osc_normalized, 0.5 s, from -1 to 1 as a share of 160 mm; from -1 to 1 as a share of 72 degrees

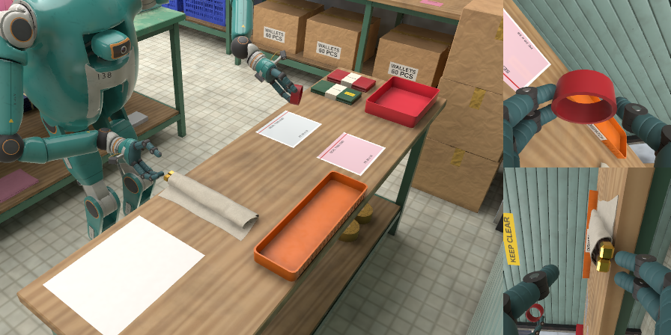R 429 -112 35, 100 3 0, 0 -13 -99, 56, tips 0 -37 145, 12 36 147, -12 36 146. L 681 245 217, 93 -9 -36, 23 -61 76, 53, tips 0 34 145, 12 -36 146, -12 -36 146. Base. Camera 1300 -854 867, -46 66 -60, 81 59 3

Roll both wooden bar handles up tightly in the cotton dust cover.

[-0.014, -0.014, 0.028, -0.770, -0.023, 0.004, 0.12, 0.000, 0.000, 0.000, 0.000, 0.000, 0.000, 0.000, 0.000, 0.000, 0.062, 0.012, -0.011, 0.073, 0.021, 0.059, 0.40, 0.000, 0.000, 0.000, 0.000, 0.000, 0.000, 0.000, 0.000, 0.000, 0.000, 0.000, 0.000]
